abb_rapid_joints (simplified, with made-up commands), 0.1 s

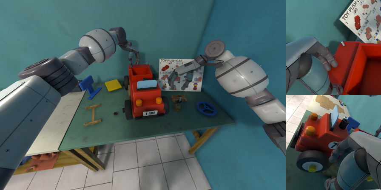R joints 70 54 -24 102 98 -90 -36, 666 -306 1053, -4 8 -100, 30 95 6, 45, tips 21 25 153, 34 91 154, 9 91 154. L joints 113 9 -73 45 83 -63 -11, 997 -55 1079, 0 0 -100, -72 70 0, 48, tips 21 -24 154, 34 -92 155, 9 -92 155. Torso joints 449. Base. Head -9 41. Camera 215 -12 1413, 74 -11 -66, -15 -99 0
T_ROB_R: MoveAbsJ [70.3,54.2,-23.9,102.3,97.9,-89.6,-36.1], v10, fine, tool0;
T_ROB_R: g_MoveTo 44.7;
T_ROB_R: Set_thumb [21.1,25.5,153.1];
T_ROB_R: Set_index [33.9,90.5,154.4];
T_ROB_R: Set_middle [8.8,90.8,154.3];
T_ROB_L: MoveAbsJ [113.3,9.4,-73.1,44.9,83.4,-63.1,-11.4], v10, fine, tool0;
T_ROB_L: g_MoveTo 48.1;
T_ROB_L: Set_thumb [21.5,-23.5,153.8];
T_ROB_L: Set_index [33.8,-92.0,155.0];
T_ROB_L: Set_middle [9.2,-92.0,154.5];
Set_torso [449.3];
Set_base [0.0,0.0,0.0];
Set_head [-8.5,41.4];

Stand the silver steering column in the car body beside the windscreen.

T_ROB_R: MoveAbsJ [67.3,55.2,-24.2,99.4,94.4,-87.1,-39.6], v300, fine, tool0;
T_ROB_R: g_MoveTo 45.1;
T_ROB_R: Set_thumb [21.3,25.4,153.2];
T_ROB_R: Set_index [33.9,90.0,154.4];
T_ROB_R: Set_middle [8.9,91.2,154.9];
T_ROB_L: MoveAbsJ [113.3,9.4,-73.1,44.8,83.4,-63.1,-11.4], v10, fine, tool0;
T_ROB_L: Set_thumb [21.3,-23.6,153.8];
T_ROB_L: Set_index [33.4,-92.5,154.8];
T_ROB_L: Set_middle [9.2,-91.9,154.6];
Set_base [-0.2,0.0,0.0];
Set_head [-8.7,41.3];
